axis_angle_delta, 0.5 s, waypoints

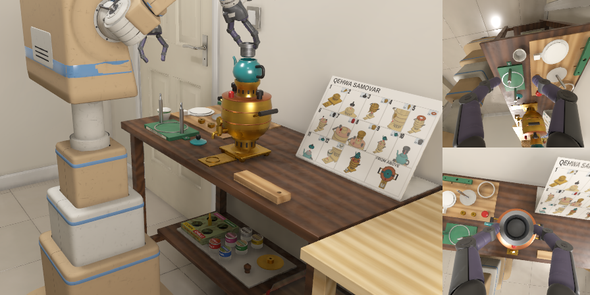R 464 -227 1159, 50 5 -87, 10 -100 0, 53, tips 0 -35 146, 0 35 146. L 428 339 1030, -2 -25 -97, 99 -12 1, 56, tips 0 37 146, 0 -36 147. Base. Camera -539 -1492 1392, 55 76 -34, 82 -58 1

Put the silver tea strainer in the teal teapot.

right position: 0.0 -0.3 -0.1; gripper: 3.8; thumb: 0.0 2.2 -0.6; index: 0.0 -3.1 -0.9
left position: 0.0 0.0 0.0; gripper: 5.6; thumb: 0.0 0.0 0.0; index: 0.0 0.0 0.0
base: 0.0 0.0 0.0
